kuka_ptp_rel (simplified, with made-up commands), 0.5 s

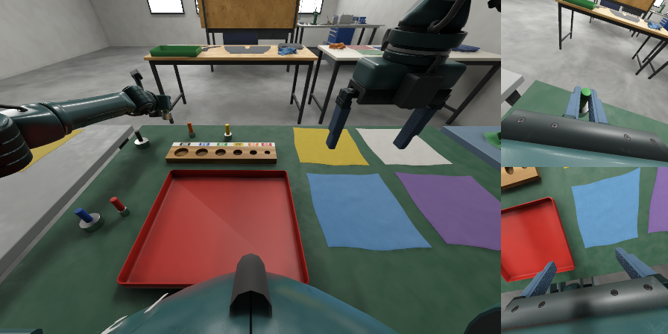R joints 133 50 -104 113 -57 97 -118, 365 -201 259, 0 0 -100, 0 -100 0, 110. L joints 94 35 -108 53 -130 29 61, 787 347 135, 88 13 -46, 14 -99 0, 15. Torso joints 319. Base. Head 0 43. Camera 113 0 432, 73 0 -68, 0 -100 0

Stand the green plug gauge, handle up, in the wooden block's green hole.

R: PTP_REL {A1 0.05, A2 -0.04, A3 0.04, A4 -0.18, A5 0.08, A6 0.13, A7 -0.09}
L: PTP_REL {A1 2.70, A2 13.13, A3 2.48, A4 30.93, A5 -14.62, A6 11.66, A7 12.33}
L: GRIP(9.5)
SET_torso({t1 -1.1})
